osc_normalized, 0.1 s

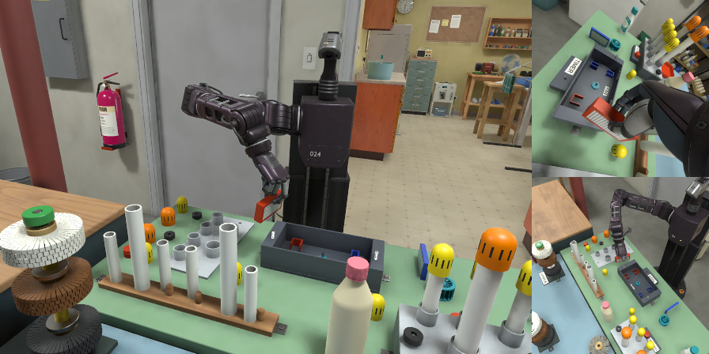R 479 -156 1078, -14 -12 -98, 49 85 -17, 17, tips 13 23 104, 20 52 106, 5 53 105, -8 35 47, -18 35 43. Base. Camera 1281 -122 1451, -93 -6 -37, -8 100 3

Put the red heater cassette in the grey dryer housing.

[-0.023, 0.109, -0.086, -0.007, 0.011, 0.112, 0.95, 0.000, 0.000, 0.000, 0.000, 0.000, 0.000, 0.000, 0.000, 0.000, 0.000, 0.000, 0.000, 0.000, 0.000, 0.000, 0.000, 0.000, 0.000]
